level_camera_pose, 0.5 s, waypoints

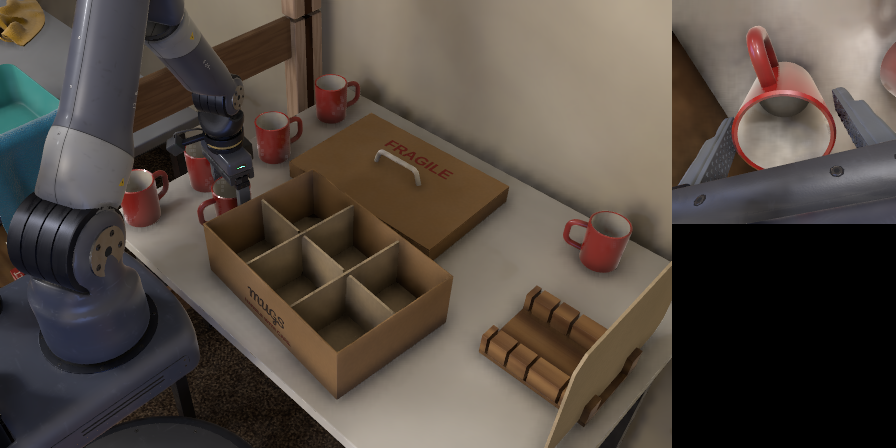R -191 851 997, 0 100 0, -56 0 83, 85. Base. Camera 914, 0 68 74, 100 0 0
R452713499500600500444500583085 B500500500

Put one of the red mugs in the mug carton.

R452713499500600500444500583060
